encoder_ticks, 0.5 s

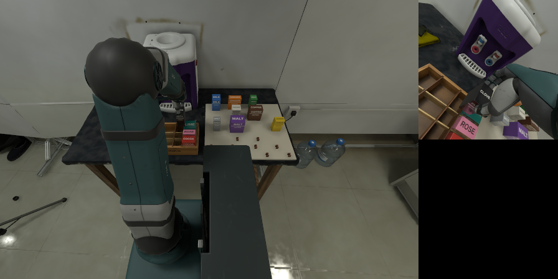R joints 90 17 117 9 0, 78 -528 956, 0 0 -100, 0 -100 0, 51, tips 15 12 125, 24 78 126, 7 78 126. Torso joints 588. Base. Head -90 52. Camera -59 98 1533, 0 -61 -79, -100 0 0
3070,2240,3384,2146,2053,51,15,12,125,24,78,126,7,78,126,588,0,0,2048,1025,2641

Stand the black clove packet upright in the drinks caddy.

3070,2240,3384,2146,2054,36,15,18,124,24,75,126,6,75,125,588,32,0,2048,1026,2641
